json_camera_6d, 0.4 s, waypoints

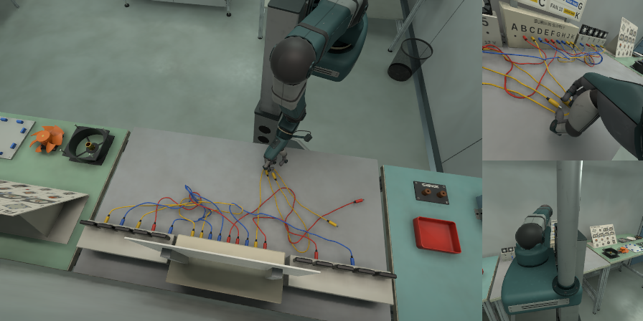R 142 31 1001, 20 72 67, -88 43 -20, 13, tips 17 26 106, 17 66 107, 6 43 73. Base. Camera 943, -1 -44 -90
{"arm": {"position": [0.142, 0.031, 1.001], "rotation": [0.432, 0.549, -0.716, -0.880, 0.431, -0.200], "gripper": 0.013, "thumb": [0.017, 0.026, 0.106], "index": [0.017, 0.066, 0.107], "middle": [0.006, 0.043, 0.073]}, "base": [0.000, 0.000, 0.000]}

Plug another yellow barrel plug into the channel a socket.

{"arm": {"position": [0.141, 0.040, 1.000], "rotation": [0.432, 0.543, -0.720, -0.879, 0.432, -0.202], "gripper": 0.011, "thumb": [0.017, 0.028, 0.106], "index": [0.018, 0.065, 0.107], "middle": [0.006, 0.043, 0.074]}, "base": [0.000, 0.000, 0.000]}
